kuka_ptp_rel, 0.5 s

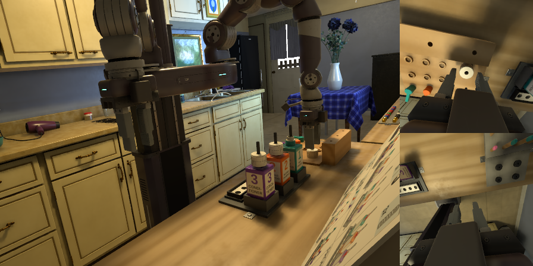R joints 40 14 36 114 0 17 -41, 285 -373 229, -1 1 -100, 1 -100 -1, 30. L joints 11 49 37 93 7 1 -17, 379 252 60, 1 0 -100, 2 -100 0, 47. Torso joints 890. Base. Camera 715 -634 347, -69 69 -23, 72 68 -11

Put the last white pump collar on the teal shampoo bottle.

R: PTP_REL {A1 -0.01, A2 -1.51, A3 0.07, A4 -0.01, A5 -0.02, A6 1.46, A7 0.04}
L: PTP_REL {A1 -0.35, A2 3.50, A3 -2.69, A4 0.37, A5 -1.31, A6 -1.09, A7 1.71}
SET_torso({t1 -7.5})
